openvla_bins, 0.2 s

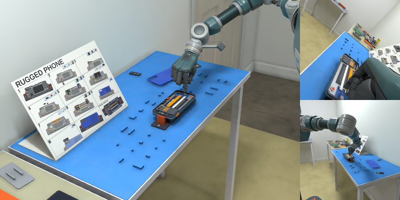R 131 -42 1512, -9 94 33, -54 23 -81, 0, tips 21 44 80, 17 47 124, 7 43 74, -10 40 66, -22 39 60. Base. Camera 799, -3 -86 -50

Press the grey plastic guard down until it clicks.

129 136 133 128 128 128 0 128 128 128 128 128 128 128 128 128 128 128 128 128 128 128 128 128 128
